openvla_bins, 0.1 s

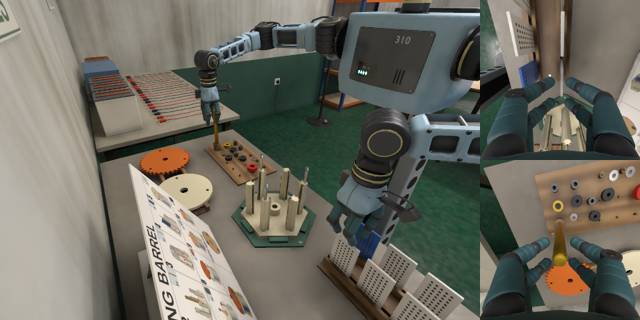R -117 -164 974, 1 85 53, 35 50 -80, 28, tips 19 -22 131, 19 23 131, -19 22 131, -19 -22 131. L 228 145 498, 1 84 54, -87 28 -41, 14, tips 19 15 131, 19 -15 131, -19 -15 131, -19 15 131. Base. Camera 538, -1 -84 -54

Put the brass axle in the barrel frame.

128 128 128 128 128 128 15 128 128 128 128 128 128 128 128 128 128 128 128 128 128 128 128 128 128 34 128 128 128 128 128 128 128 128 128 128 128 128 128 128 128
